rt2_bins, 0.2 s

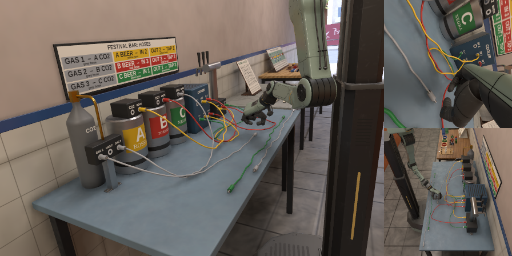R 265 -304 863, -7 -49 -87, 98 -19 3, 8, tips 22 37 129, 23 76 131, 8 52 90, -14 49 80. Base. Camera 130 1064 1309, 32 -90 -31, -95 -31 -9

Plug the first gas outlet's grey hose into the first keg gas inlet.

0 128 128 124 128 128 128 238 128 128 128 128 128 128 128 128 128 128 128 128 128 128 128
